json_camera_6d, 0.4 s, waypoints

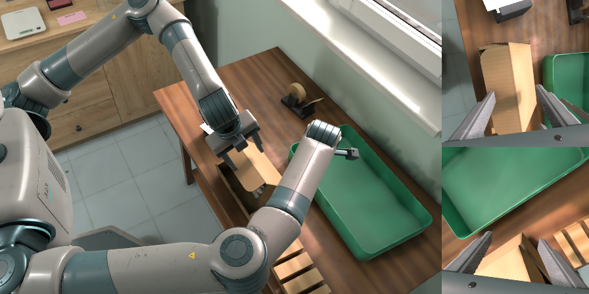R 242 97 1033, 6 45 89, -28 86 -42, 90. L 73 28 1013, 30 43 85, 82 -57 0, 80. Camera 1035, 0 -60 -80
{"right": {"position": [0.242, 0.097, 1.033], "rotation": [0.959, 0.222, -0.177, -0.278, 0.863, -0.421], "gripper": 0.090}, "left": {"position": [0.073, 0.028, 1.013], "rotation": [-0.484, -0.697, 0.529, 0.820, -0.572, -0.004], "gripper": 0.080}}

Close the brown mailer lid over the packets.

{"right": {"position": [0.216, 0.050, 1.095], "rotation": [0.973, -0.177, 0.146, 0.221, 0.892, -0.394], "gripper": 0.090}, "left": {"position": [0.041, 0.090, 1.067], "rotation": [-0.484, -0.701, 0.525, 0.803, -0.594, -0.053], "gripper": 0.080}}
